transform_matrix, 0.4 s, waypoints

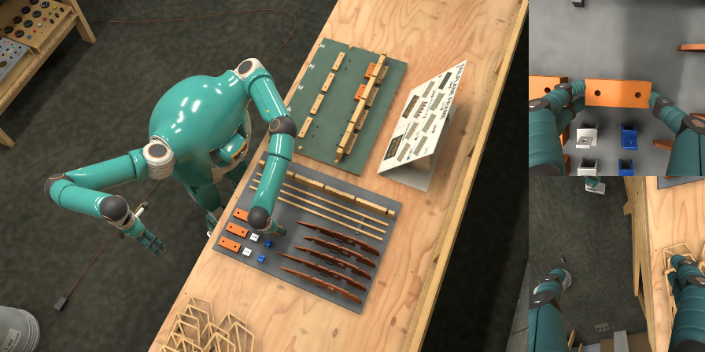R 225 -455 236, 4 3 -100, 98 18 5, 126, tips 0 -75 146, 12 74 147, -12 74 147. L 438 -107 30, -9 24 -97, 95 32 -1, 72, tips 0 46 145, 12 -43 147, -12 -43 147. Base. Camera 930 -514 1681, -35 29 -89, 72 69 -6
right matrix: -0.180 0.983 0.043 0.225 0.984 0.179 0.026 -0.455 0.018 0.047 -0.999 0.236; gripper: 0.126; thumb: 0.000 -0.075 0.146; index: 0.012 0.074 0.147; middle: -0.012 0.074 0.147
left matrix: -0.308 0.948 -0.087 0.438 0.917 0.319 0.241 -0.107 0.256 -0.005 -0.967 0.030; gripper: 0.072; thumb: 0.000 0.046 0.145; index: 0.012 -0.043 0.147; middle: -0.012 -0.043 0.147
base: 0.000 0.000 0.000

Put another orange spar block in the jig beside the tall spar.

left matrix: -0.299 0.950 -0.084 0.438 0.919 0.311 0.242 -0.103 0.256 -0.005 -0.967 0.055; gripper: 0.058; thumb: 0.000 0.030 0.144; index: 0.012 -0.029 0.146; middle: -0.012 -0.029 0.146
